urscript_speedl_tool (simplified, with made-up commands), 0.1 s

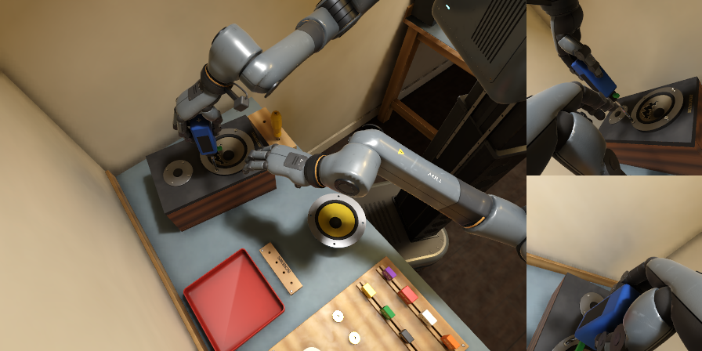R -189 593 442, -1 100 1, -99 -1 -16, 36, tips 18 20 123, 26 72 125, 6 73 124, -14 65 121. L -27 651 366, -31 94 17, 85 35 -40, 96, tips 17 13 122, 29 -106 123, 6 -107 125, -18 -107 121. Base. Camera 928, -7 87 48, 100 9 0

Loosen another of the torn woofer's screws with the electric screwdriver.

right: speedl(in_tool([0.000, 0.000, 0.000, 0.00, 0.00, 0.00]), a=5)
right: rq_move(200)
right: set_thumb([0.000, 0.000, 0.000])
right: set_index([0.000, 0.000, 0.000])
right: set_middle([0.000, 0.000, 0.000])
right: set_ring([0.000, 0.000, 0.000])
left: speedl(in_tool([0.000, 0.000, 0.000, 0.00, 0.00, 0.00]), a=5)
left: rq_move(0)
left: set_thumb([0.000, 0.000, 0.000])
left: set_index([0.000, 0.000, 0.000])
left: set_middle([0.000, 0.000, 0.000])
left: set_ring([0.000, 0.000, 0.000])
set_base([0.000, 0.000, 0.00])
